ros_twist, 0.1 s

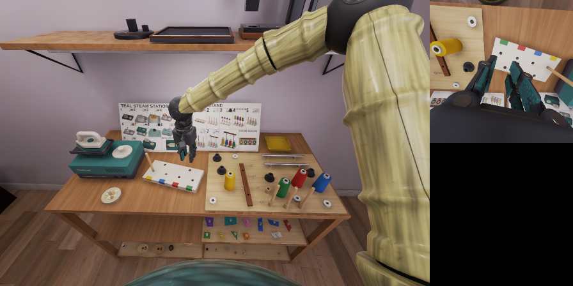R 638 156 222, 1 0 -100, 20 98 1, 29. Base. Camera 134 5 742, 75 5 -66, 6 -100 0

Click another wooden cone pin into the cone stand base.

twist: {linear: {x: -0.044, y: -0.225, z: -0.015}, angular: {x: 0.00, y: 0.00, z: 0.00}}
gripper: {position: 0.029}
cmd_vel: {linear: {x: 0.000, y: 0.000}, angular: {z: 0.00}}
